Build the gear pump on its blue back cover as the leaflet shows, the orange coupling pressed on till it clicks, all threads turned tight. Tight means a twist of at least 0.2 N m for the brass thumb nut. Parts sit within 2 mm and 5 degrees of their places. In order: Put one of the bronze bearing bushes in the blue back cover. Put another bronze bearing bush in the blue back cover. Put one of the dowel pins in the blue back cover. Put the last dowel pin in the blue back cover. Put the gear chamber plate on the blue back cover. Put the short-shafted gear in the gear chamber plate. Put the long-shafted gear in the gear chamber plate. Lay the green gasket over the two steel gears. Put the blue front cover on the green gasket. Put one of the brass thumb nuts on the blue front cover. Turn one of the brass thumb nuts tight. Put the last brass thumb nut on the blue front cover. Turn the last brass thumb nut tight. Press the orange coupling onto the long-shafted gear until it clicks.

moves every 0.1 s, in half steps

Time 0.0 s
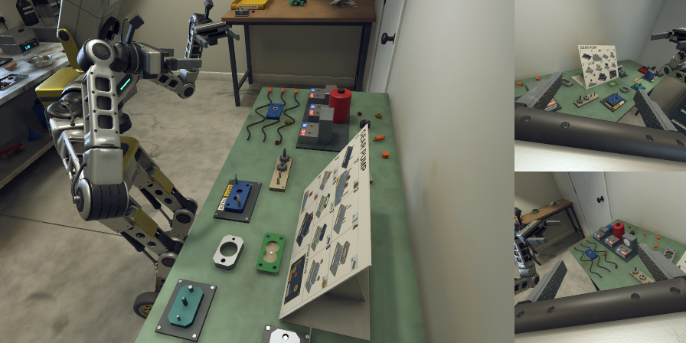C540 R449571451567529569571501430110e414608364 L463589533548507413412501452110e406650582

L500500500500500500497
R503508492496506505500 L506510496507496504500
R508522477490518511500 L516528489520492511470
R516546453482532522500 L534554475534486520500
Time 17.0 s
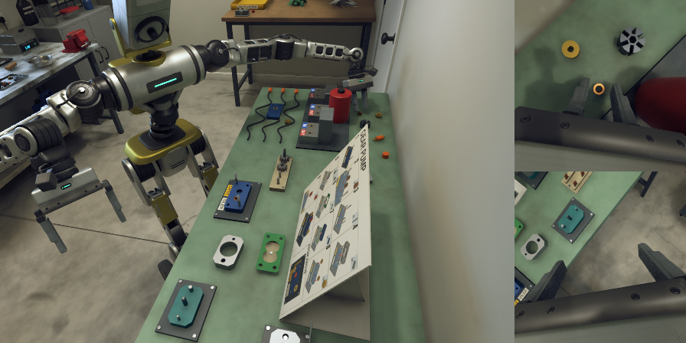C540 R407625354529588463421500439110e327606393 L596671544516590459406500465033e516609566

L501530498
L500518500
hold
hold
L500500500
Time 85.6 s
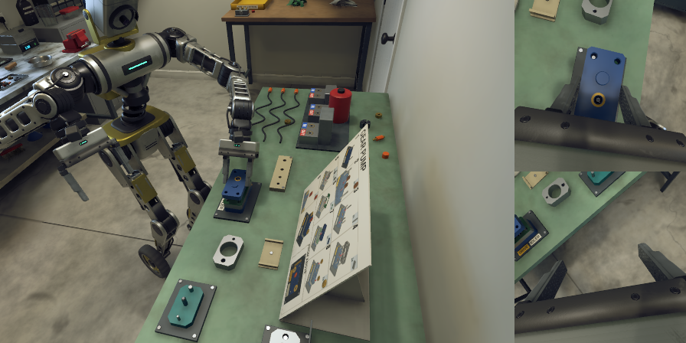C540 R401625392536588470436500423110e315606413 L473659425486583446403500524058e467618526

L500510500
L499508502
L499508502
L500510500
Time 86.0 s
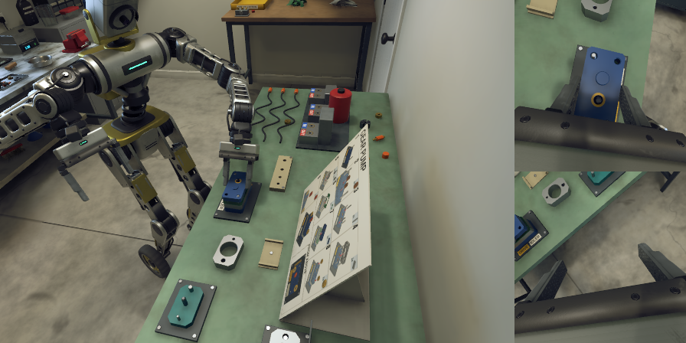C540 R401625392536588470436500423110e315606413 L473661425486583446403500524058e467619526

L500510500
L500510500
L500508500
hold
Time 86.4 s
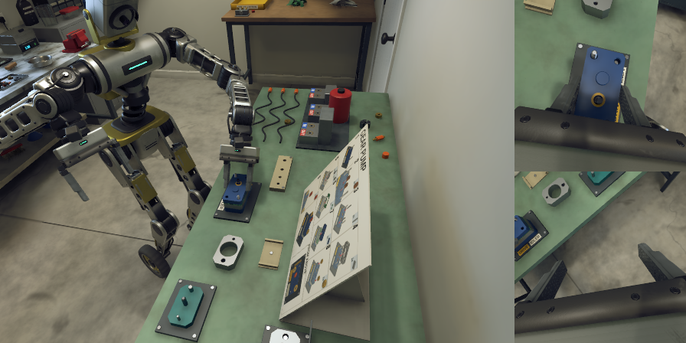C540 R401625392536588470436500423110e315606413 L473664425486583446403500524058e467620526

hold
hold
L500500500500500500510
L500500500500500500506
hold
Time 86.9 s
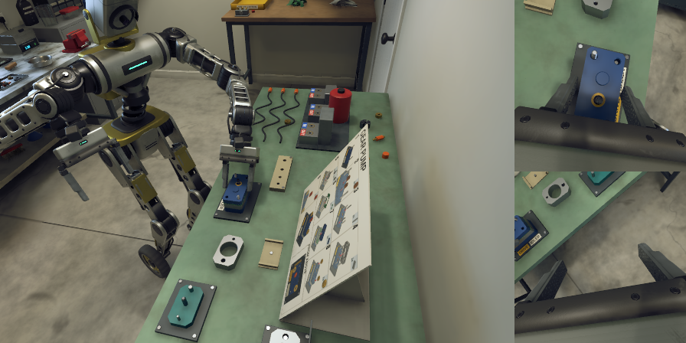C540 R401625393536588470436500423110e315606413 L473664425486583446403500524064e467620526

hold
L499488502
L499462502
L505448510500498500500
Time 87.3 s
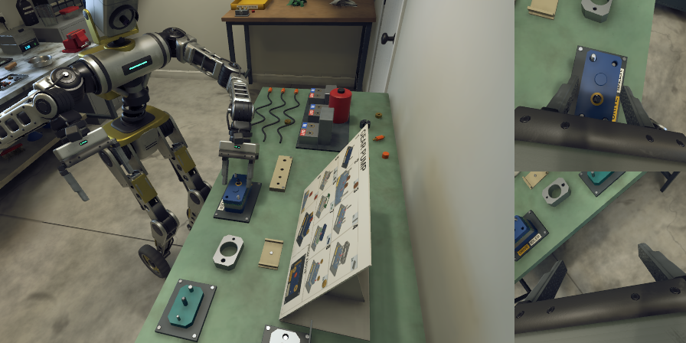C540 R401625392536588470436500423110e315606413 L473660425486583446403500524064e467618526

L513452525503496499500
L526468555507490498500
L541482587511484499500
L551494612515478499497
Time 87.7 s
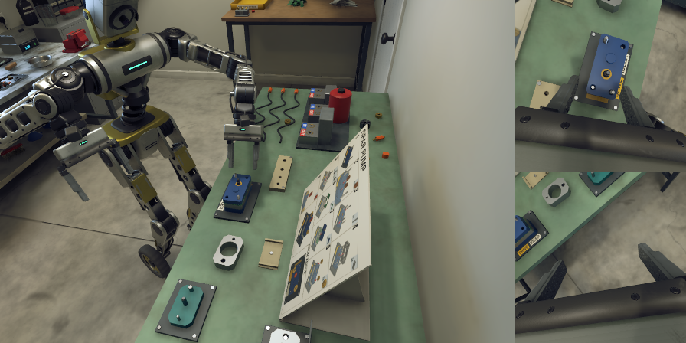C540 R401626392536588470436500423110e315606413 L480652439492586449401500515063e474615536

L554504623517474499500
L555510626521470501497
L556514628523466501500
L556514628525464502497
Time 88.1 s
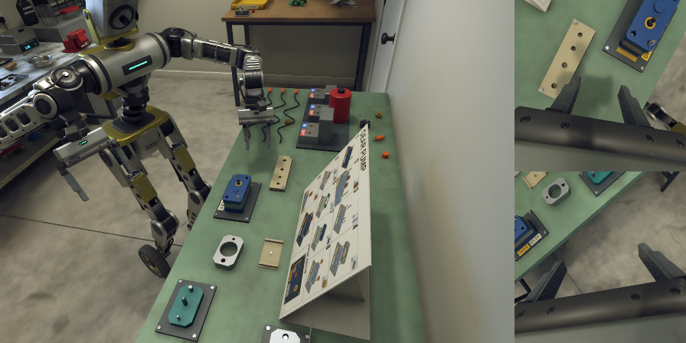C540 R401625392536588470436500423110e315606413 L490654463502591460400500496058e482614556

L556514630524464504500
L554514630526464504497
L554516630525464506500
L553518627523464508500
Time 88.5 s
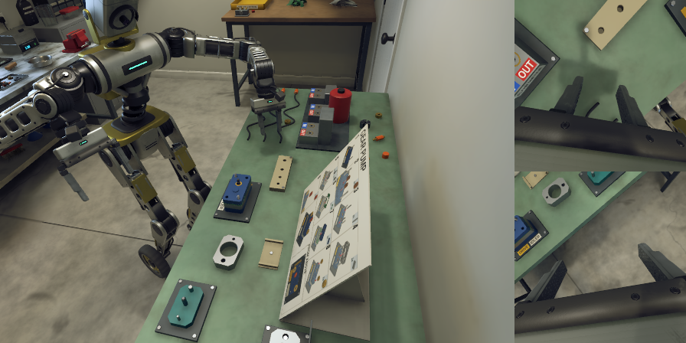C540 R401625392536588470436500423110e315606413 L503657493507598480406500466052e484612573

L553520627522464509500
L551520626520468511500
L549522626518470510500
L547526619516474509500
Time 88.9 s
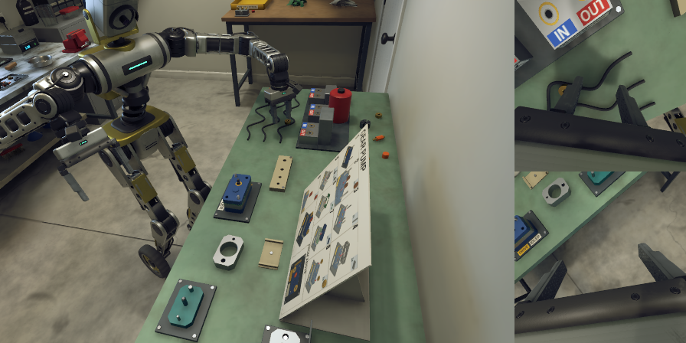C540 R401625393536588470436500423110e315606413 L514662520503600494417500445052e482611587

L542530607512478508500
L533538578509486505500
L519544544506492502500
L507546517
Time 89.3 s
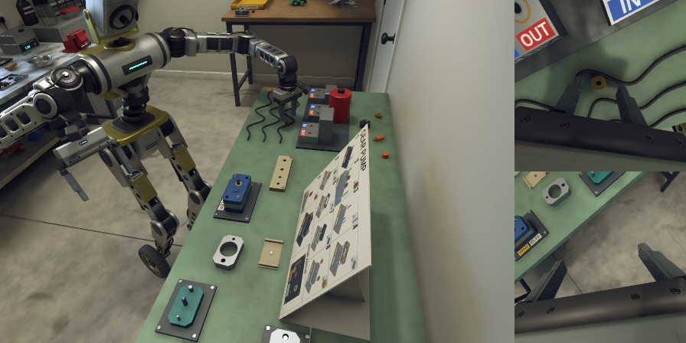C540 R401625393536588470436500423110e315606413 L519670534500600500422500437052e480612594

L503546505
L500536500500500500500
hold
hold
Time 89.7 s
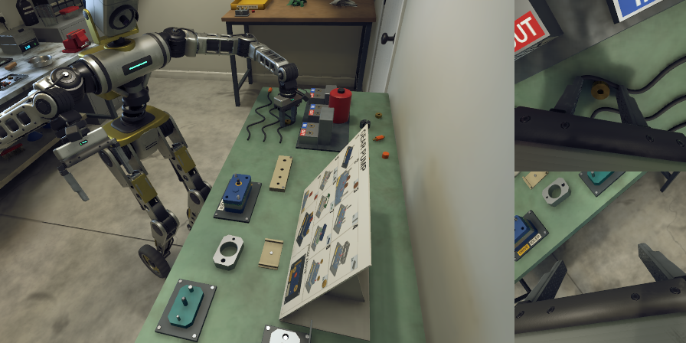C540 R401625392536588470436500423110e315606413 L519676535500600500422500437052e479614594

hold
hold
L500500500500500500465
hold
hold
